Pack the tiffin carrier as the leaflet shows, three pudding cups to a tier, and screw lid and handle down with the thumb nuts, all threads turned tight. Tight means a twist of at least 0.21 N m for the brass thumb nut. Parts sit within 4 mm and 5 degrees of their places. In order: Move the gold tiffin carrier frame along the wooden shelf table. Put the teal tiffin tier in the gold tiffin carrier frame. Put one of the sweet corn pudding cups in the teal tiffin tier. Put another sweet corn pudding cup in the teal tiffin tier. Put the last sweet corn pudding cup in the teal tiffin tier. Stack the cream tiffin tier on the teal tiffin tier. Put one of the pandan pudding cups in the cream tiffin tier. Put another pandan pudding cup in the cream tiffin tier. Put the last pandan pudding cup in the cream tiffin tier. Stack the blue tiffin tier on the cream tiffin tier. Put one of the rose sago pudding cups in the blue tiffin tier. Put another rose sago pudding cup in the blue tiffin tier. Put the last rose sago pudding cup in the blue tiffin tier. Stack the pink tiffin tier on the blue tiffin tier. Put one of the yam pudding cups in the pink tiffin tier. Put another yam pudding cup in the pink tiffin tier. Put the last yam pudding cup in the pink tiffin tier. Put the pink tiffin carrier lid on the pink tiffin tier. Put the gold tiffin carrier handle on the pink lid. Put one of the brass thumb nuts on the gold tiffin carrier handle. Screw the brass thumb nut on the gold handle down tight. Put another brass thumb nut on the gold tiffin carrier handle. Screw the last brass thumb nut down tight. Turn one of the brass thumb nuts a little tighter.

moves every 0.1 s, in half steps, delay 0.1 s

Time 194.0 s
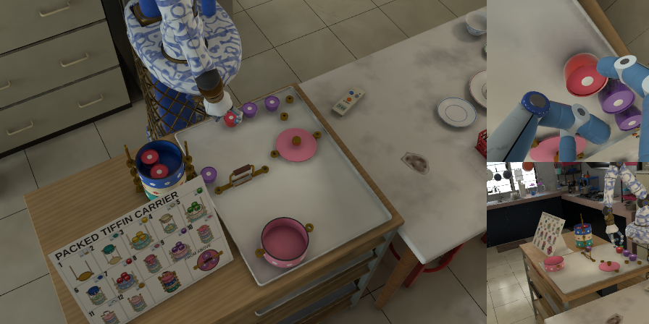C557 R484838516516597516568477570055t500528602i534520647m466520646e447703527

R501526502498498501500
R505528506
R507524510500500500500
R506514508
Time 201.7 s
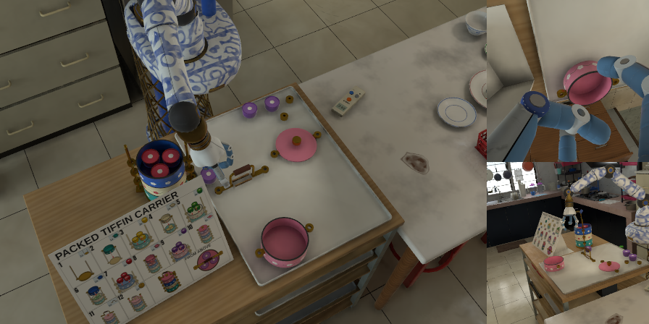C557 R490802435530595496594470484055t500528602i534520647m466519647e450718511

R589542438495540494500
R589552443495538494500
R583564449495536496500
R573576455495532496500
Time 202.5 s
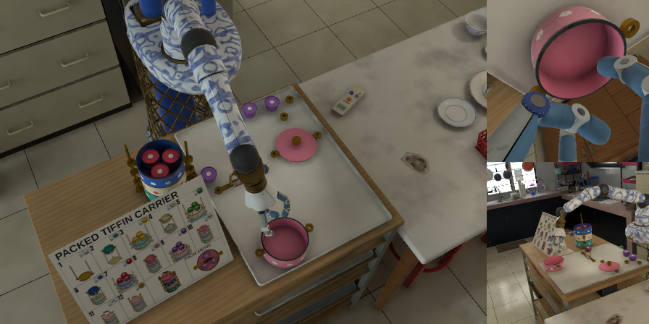C557 R522830415529594480576465445055t500528602i534520647m466519647e472746498

R498528499
hold
hold
hold
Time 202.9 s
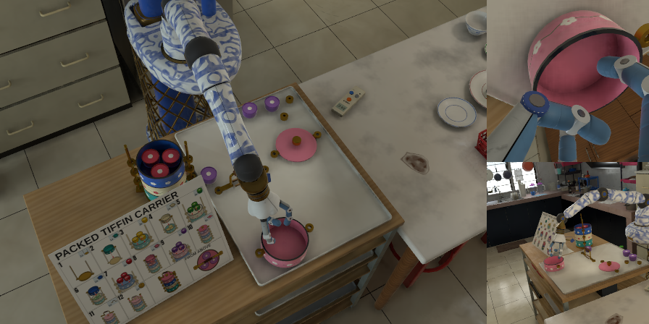C557 R522835415529593479575464445055t500528602i534520647m466519647e472747498

Ri511507500m489507500
Ri516509501m484510501
R500500500i516509500m484510500
Ri516509499m484509499
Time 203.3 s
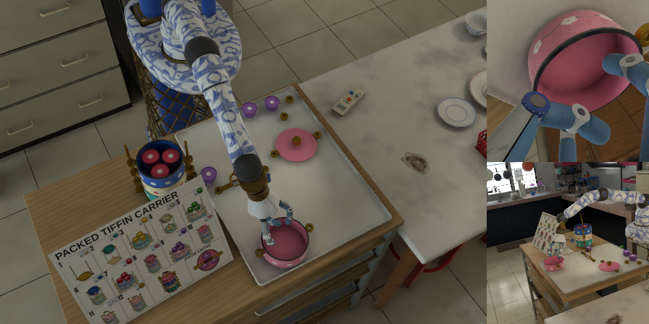C557 R522835415529593478575464445072t500528602i545526648m455526648e472747498

Ri516509497m484509497
Ri515509497m486508497
Ri512507497m489507497
Ri508505498m492505498
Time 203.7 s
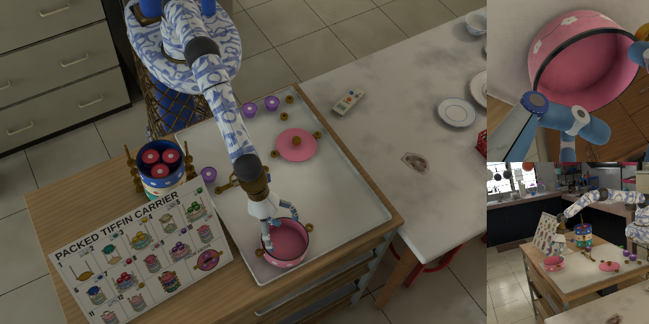C557 R522835415529593478575464445099t500528602i563536645m437536645e472748498

Rt500500499i506504499m494504499
Rt500500497i505503499m495503499
Ri505503499m495503499
Ri505503499m495503499
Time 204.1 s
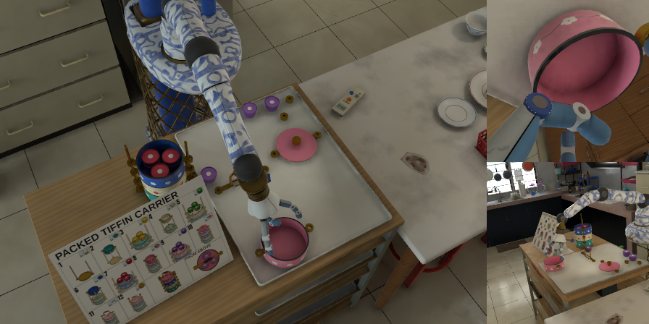C557 R522835415529593478575464445111t500528601i570541644m430541644e472748498

R500502500i505503499m495502499
R501518498t500500501i505503499m495502499
R501534496i505503498m495502499
R501540496500502500500t500499498i506503497m496503498
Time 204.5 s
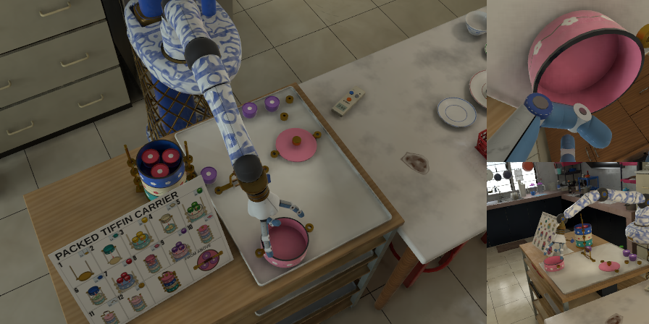C557 R522838414529593479575464445121t500528600i578545642m423544642e473750497

R501538498m495503497
R500524500t500499497m496503498
hold
hold
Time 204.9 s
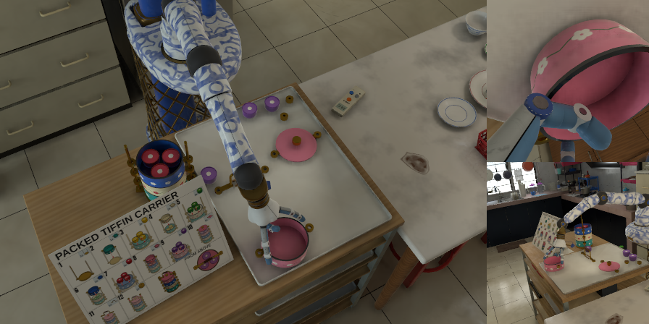C557 R522845414529593478575464444129t500527597i582547640m417548640e473754496

Rt500500501
Rt500501503i495497504m505497504
Rt500501504i489494506m509495505
Rt500501504
hold
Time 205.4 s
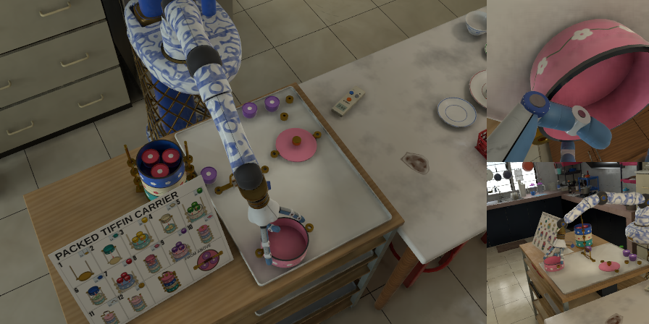C557 R522845414529593478575464444121t500528600i577544643m422545643e473754496

Ri492496503m506497502
Ri491496503m507496503
hold
Rt500500499
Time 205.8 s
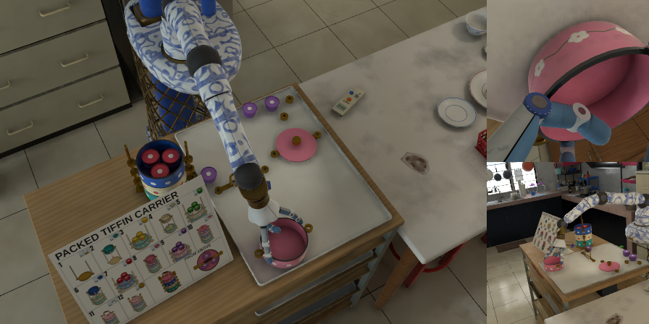C557 R522844414529593478575464444116t500528602i573541645m424542644e473754496

Ri493498502m507498502
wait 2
R499476502
R498448501
R484418506
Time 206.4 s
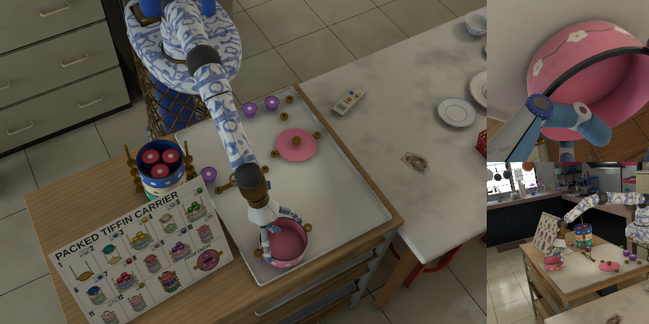C557 R522841414529593478575464444115t500528601i573540644m425541643e473750497

R469400512500502500500
R453392518500504500500
R443392523502504501500
R436394525502506501500
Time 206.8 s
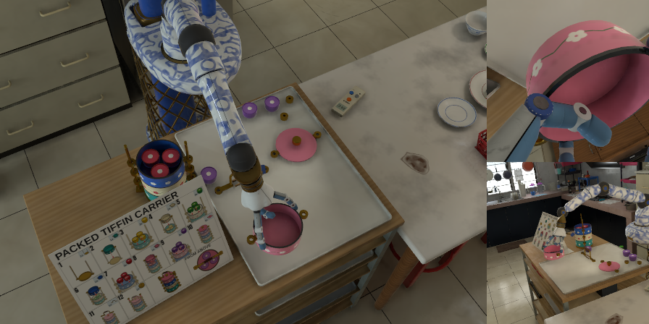C557 R514820417528593477573464443115t500528601i573540644m425541644e466731503

R434398527502506501500
R433400531502506501500
R432400532502506501500
R432400534500506500500
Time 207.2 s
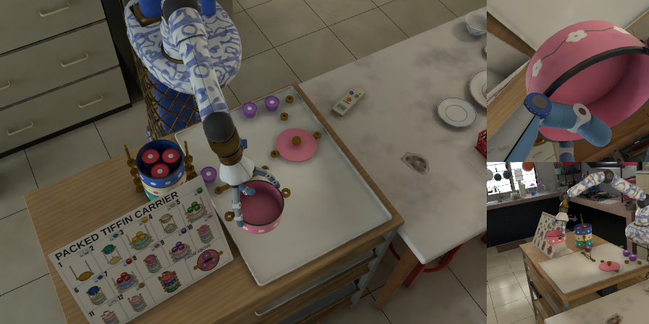C557 R500798423527593476571464439115t500528601i573540644m425541644e458715514

R429404536502508501500
R424412540502508501500
R420422548502510501500
R411444557502512501500
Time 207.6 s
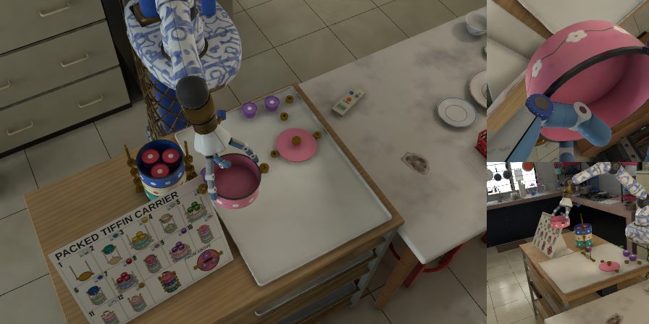C557 R484778431526593474567463435115t500528601i573540644m425541644e450703528

R404468564502516501500
R401484569502516501500
R400494573502516501500
R400500573502518501500
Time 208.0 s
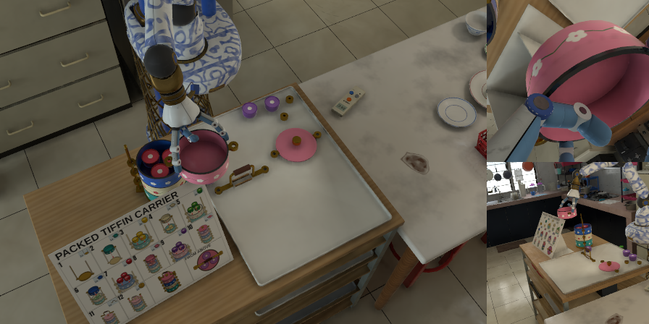C557 R463772445523593472559464428115t500528601i573540644m425541644e445694545

R402504574502518501500
R404512572502516501500
R407526569502516501500
R434552550502512501500
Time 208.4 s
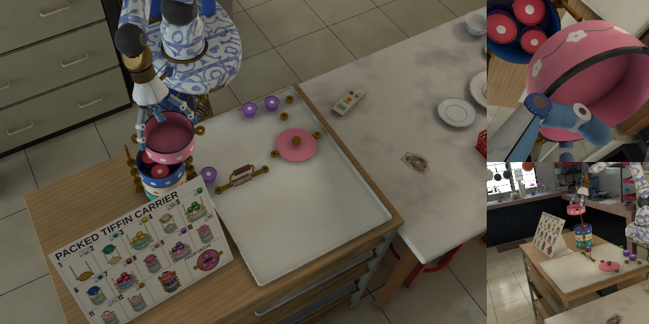C557 R442774461519593469549464421115t500528601i573540644m425541644e444690558

R463574529502508501500
R482572511
R493552504
R499526502
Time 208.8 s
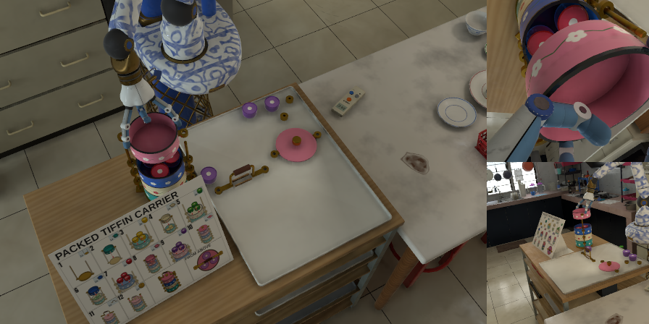C557 R435788466518593469545464418115t500528601i573540645m425541644e442691555

hold
hold
hold
R503506497496500499500
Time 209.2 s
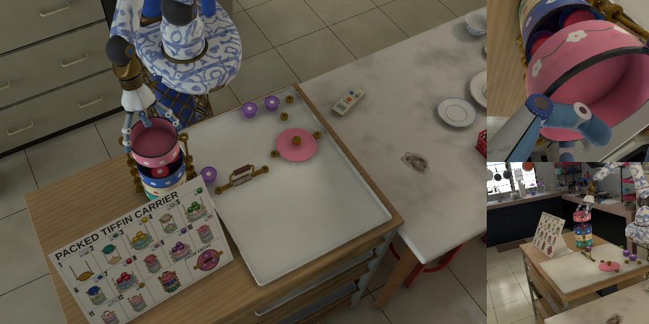C557 R435791466517594469545465418115t500528601i573540645m425541644e442691554

R504514493492500498500
R502518494
R501520498
R502526501
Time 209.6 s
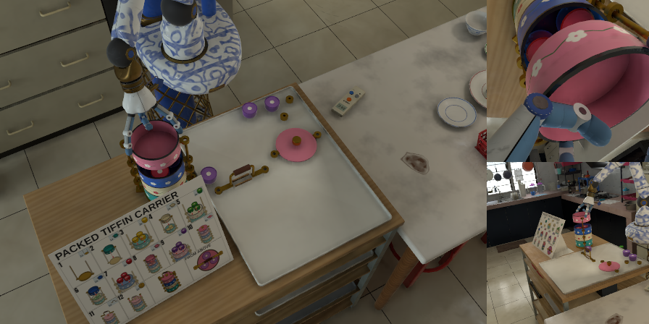C557 R435794465518592466545462419115t500528601i573540645m425541644e441692553

R499532502
R499532502
R500530500
R500524500
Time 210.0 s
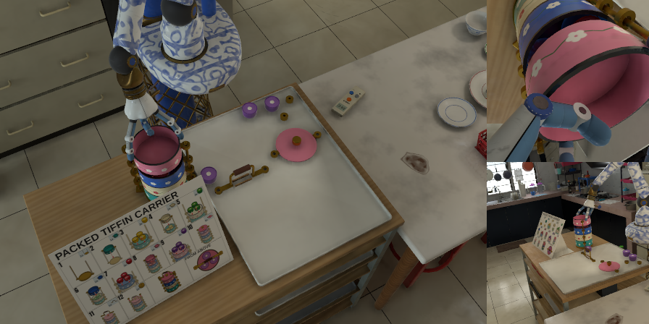C557 R435801465518592466545462419115t500528601i573540644m425541644e440693549

R500516500
R500508500
hold
hold
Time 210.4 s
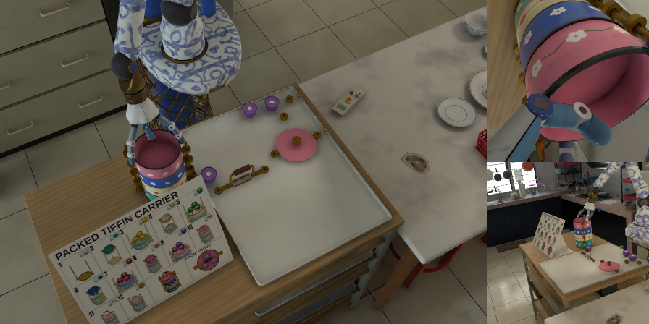C557 R435804465518592466545462419115t500528601i573540644m425541644e439693547

Rt500497500i506504497m494504497
Rt500494503i515509491m486508491
Rt500493505i515509491m485509490
Rt500494503i512507491m491505493
Rt500497499i502501498m500500499
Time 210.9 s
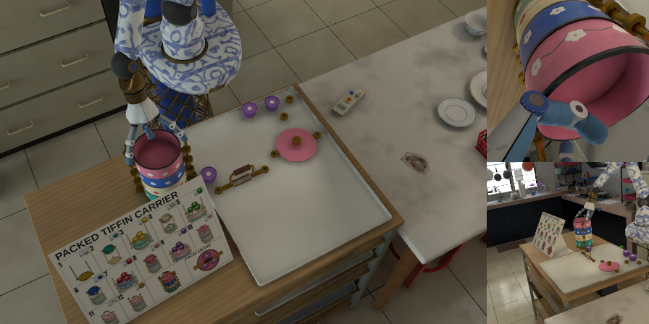C557 R435804465518592466545462419132t500523602i586548637m412548636e439693548

Rt500500495i497498502m504498503
Rt500505491m504498503
R500504500t500509491m503498502
Rt500510500
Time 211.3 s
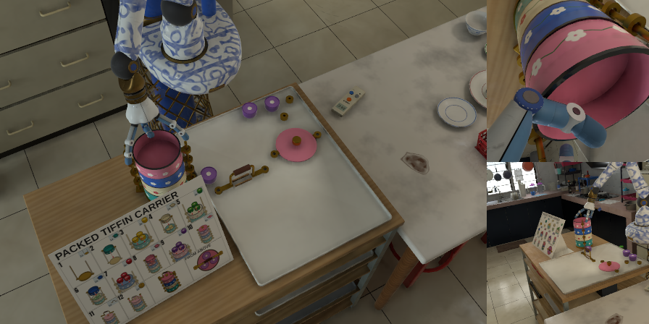C557 R435804465518592466545462419130t500525595i585547637m415547637e439693547

Rt500505506m501500501
Rt500499509i499500501
Ri499501501m501501501
R500496500t500497504m501501501
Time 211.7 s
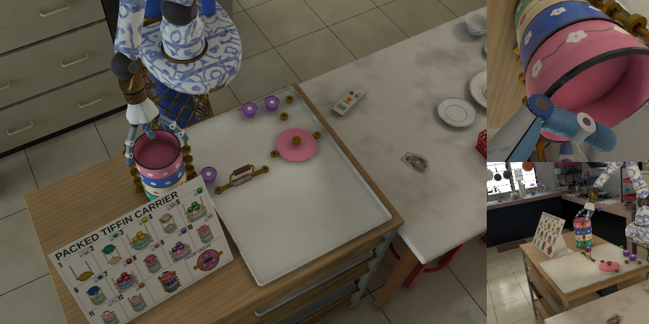C557 R435804465518592466545462419133t500531600i584547638m416547638e439693547

R502476501m501501501
R503454503500504500500t500499501
R518446518504524501500i500500501
R534452533506544502500t500500501
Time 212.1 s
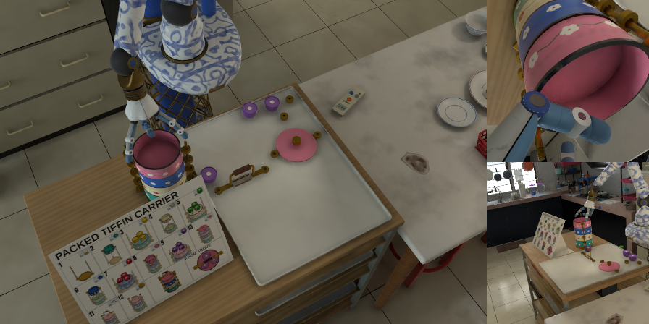C557 R436798466517592466542462418131t500529603i583548639m417548639e443691554

R547474541508556502500t500500503
R546498542510564501500t500500504
R543514539511568499500t500500504i499500500
R543522537509568498500t500500503
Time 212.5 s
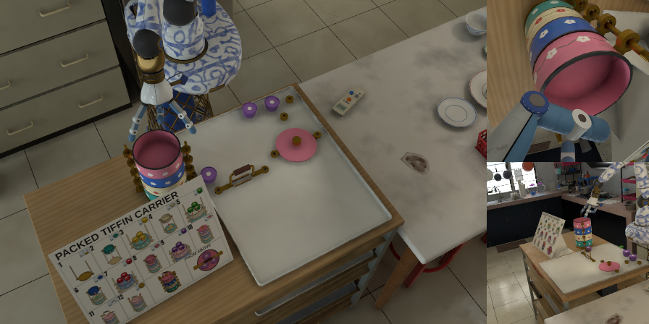C557 R445794475501595467503467406131t500529606i584548640m417548639e448689564

R549532533509566498500
R556546522509564498500
R566566502507558496500
R575582484506548495500
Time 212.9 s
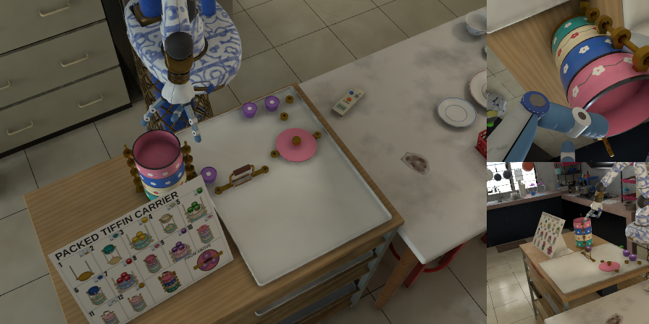C557 R456802481488596476458473413131t500529608i583548640m417548639e452691556

R577592472503536497500
R574594467501526496500
R563596468501520496500
R552596471501516498500
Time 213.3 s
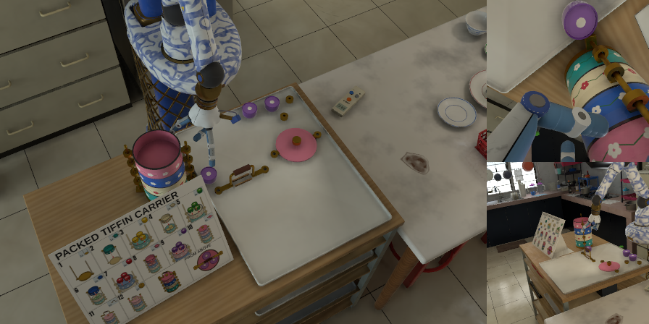C557 R473823476485597483437477426131t500529609i583548639m417548639e463701533

R530578482
R512554493499504498500
R502526499
R498508499
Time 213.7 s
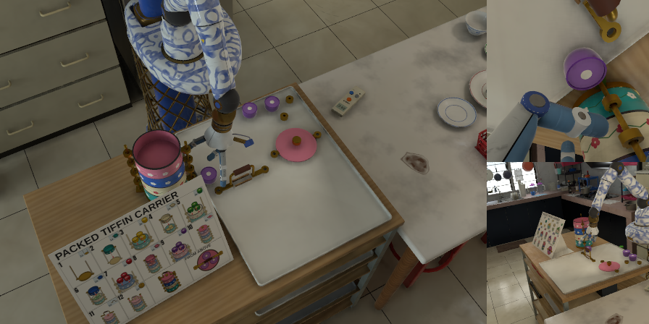C557 R478838473484597485432478430131t500529609i583548639m417548639e470709524

hold
hold
Ri494497504m506497504
Ri490494506m511494506
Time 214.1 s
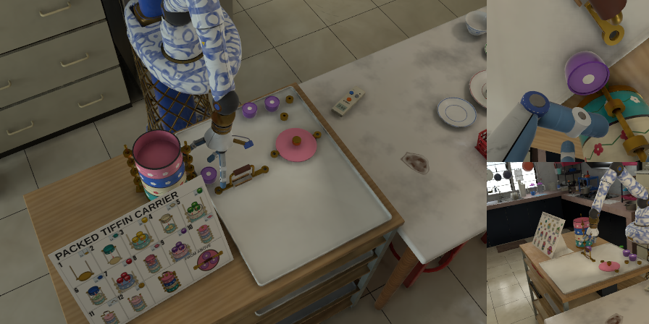C557 R478838473484597484432478430131t500529609i583548639m417548639e470709524

Ri484491508m516491508
Ri484491507m516491507
Ri484490506m516491506
Rt500499496i484491505m516490505
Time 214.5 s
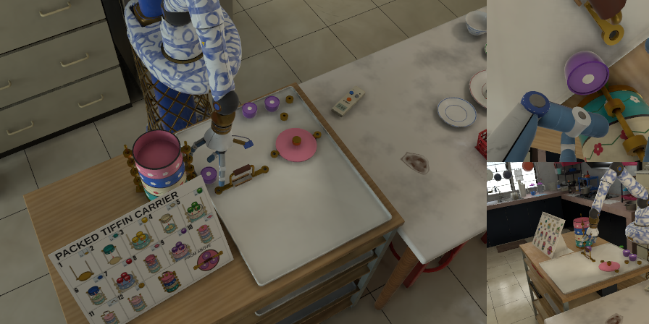C557 R478838473484597484432478430106t500529609i566539648m434539648e470709524

Rt500499497i487492503m513492503
Rt500499498i491495501m510494501
Rt500499498i494496500m507496500
Rt500499497i495497499m506497499
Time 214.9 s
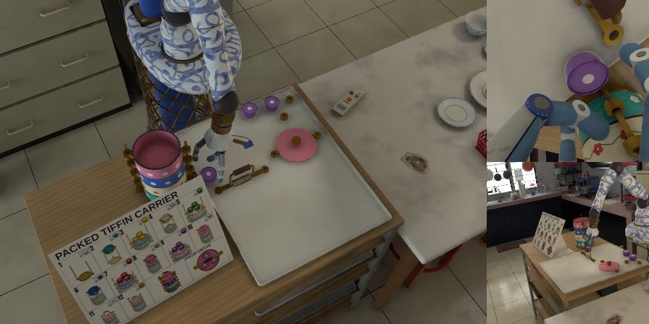C557 R478838473484597484432478430082t500528606i552530651m449529651e470709524

Rt500500497i495497499m505497499
Rt500500496i495497499m505497499
R500502500t500500496i495497498m505497498
R501516498i495497498m505497498
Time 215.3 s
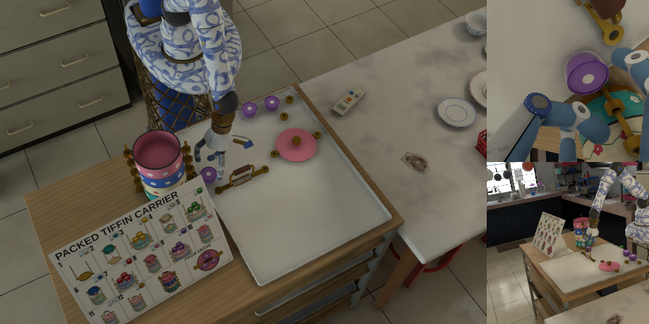C557 R478838473484597484432478430072t500528601i545526650m455526650e470709524

R499528498t500500499i495497498m505497498
R494530492t500500501i494497498m505497498
R490526491i495497498m505497498
R493516494t500500502
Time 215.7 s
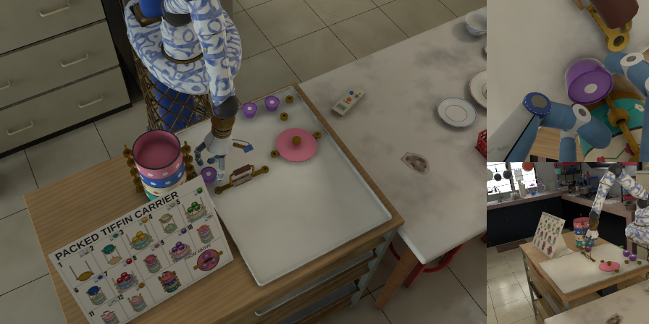C557 R477844471484598484432478430062t500528600i539522648m462522648e472713520

hold
Rt500501502
hold
Ri491495500m508495500
hold
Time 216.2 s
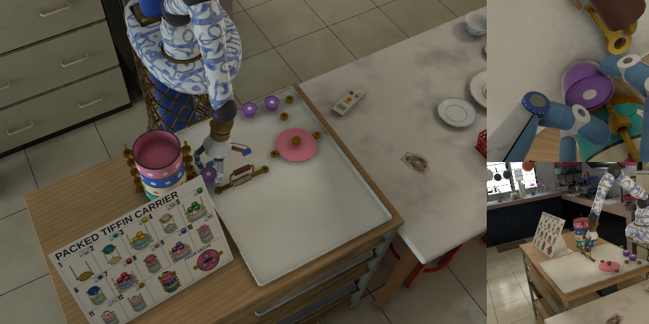C557 R477845471485597484432478430058t500529602i536521647m464520647e472713520

Rm507496500
Ri492496499m507497499
Ri489495498m510497499
Ri486494497m513496498
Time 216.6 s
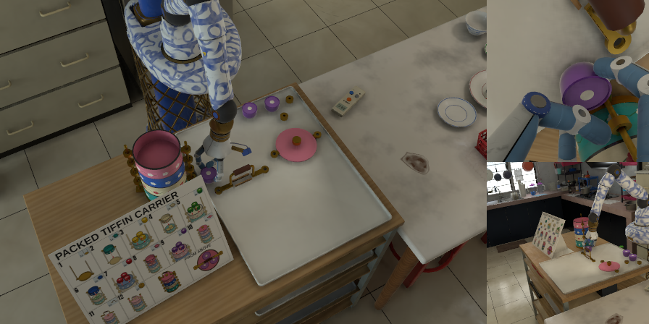C557 R477845471484597484432478430051t500529602i531517647m468517647e472713520

Ri484495496m515496497
Ri482496495m518496495
Ri481498495m519498495
hold
hold
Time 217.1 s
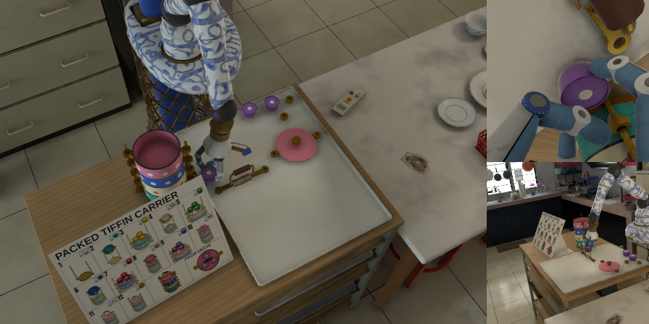C557 R477845471484597484432478430049t500529602i531515647m469516648e472713520

R500480500
R498454501
R496424507498508499500
R495402511500516500500
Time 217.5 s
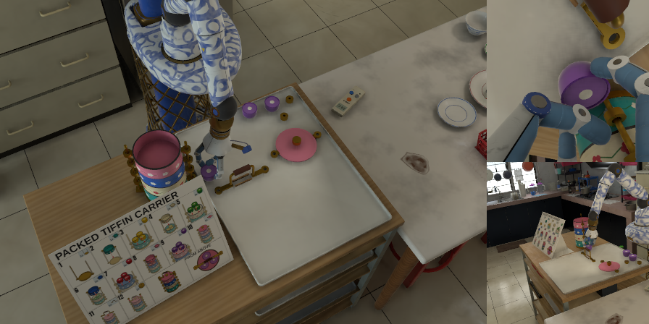C557 R476838471484597484432477431049t500529602i531515647m469516648e469707525

R492388514500526500500
R487386515500534500500
R481386515502538501500
R476386512502542501500
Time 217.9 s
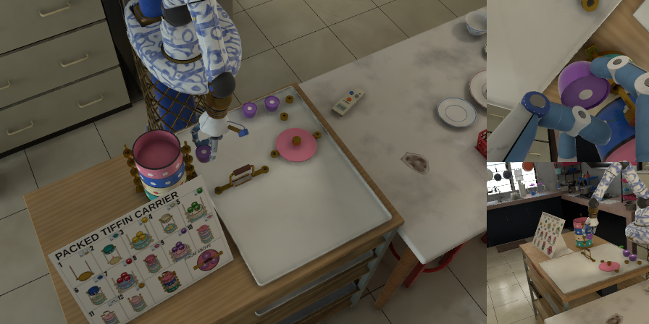C557 R474814474482597486419477446049t500529602i531515647m469516648e462697541

R465390506502548501500
R456396500502552501500
R439414482502556501500
R423436465502562501500
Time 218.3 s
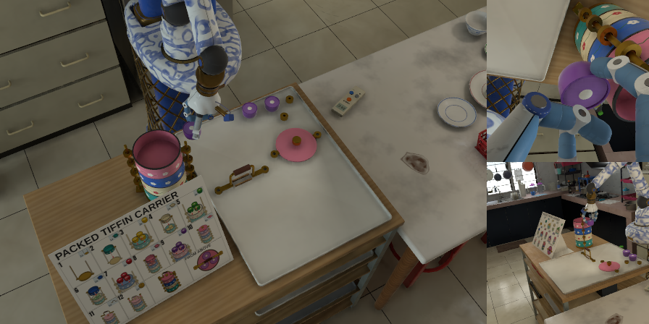C557 R466791475478597494405478479049t500529602i531515647m469516648e458693548

R411458449502564501500e486514456
R406476442500562500500e484522441
R408498442500558500500
R421518448499550502500
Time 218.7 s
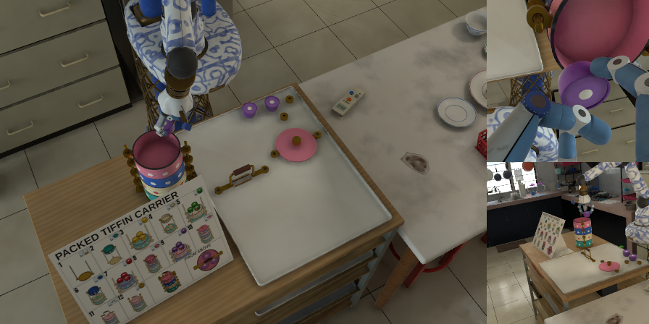C557 R446784464479598505405478524049t500529602i531515647m469517648e454698537

R453532468499532502500
R482538489
R496524499
hold
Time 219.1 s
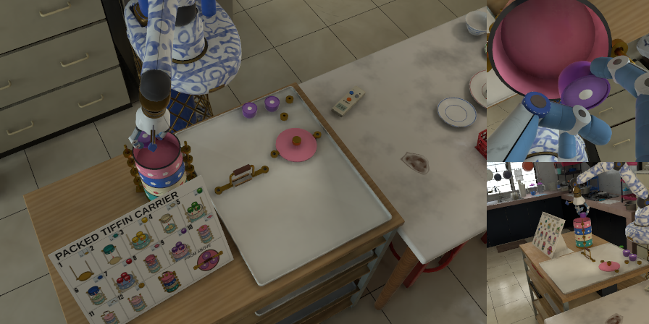C557 R437791459480597510412478542049t500529602i531515647m469517648e454702529

hold
hold
R500514500
R500532500
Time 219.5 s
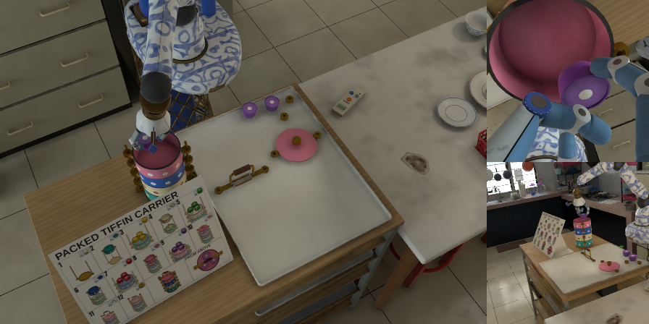C557 R437791458480598509412478542049t500529602i531515647m469517648e454702529

R498542501
R498544501
R499536502
R500526500
